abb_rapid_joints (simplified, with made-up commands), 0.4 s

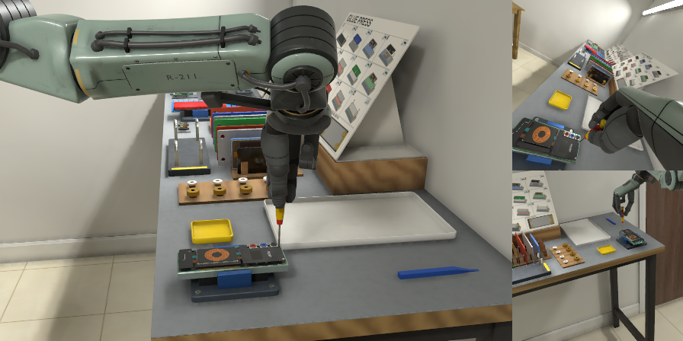R joints 35 34 60 42 -92 -85, 634 -218 135, 3 8 -100, 60 79 8, 1, tips 22 45 148, 31 67 150, 8 63 149, -14 51 70. Torso joints 824. Base. Camera 245 -787 425, 49 80 -35, 85 -52 0
MoveAbsJ [35.2,33.6,59.7,41.6,-92.3,-85.3], v10, fine, tool0;
g_MoveTo 0.6;
Set_thumb [21.7,45.1,148.3];
Set_index [31.0,66.9,150.5];
Set_middle [7.5,62.7,149.4];
Set_ring [-13.5,50.8,69.5];
Set_torso [824.2];
Set_base [0.0,0.0,0.0];

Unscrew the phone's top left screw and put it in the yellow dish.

MoveAbsJ [33.8,45.7,36.8,39.2,-96.6,-106.2], v300, fine, tool0;
g_MoveTo 0.0;
Set_thumb [23.2,51.0,146.5];
Set_index [29.3,60.5,148.3];
Set_middle [7.7,63.0,149.6];
Set_ring [-13.5,50.9,69.9];
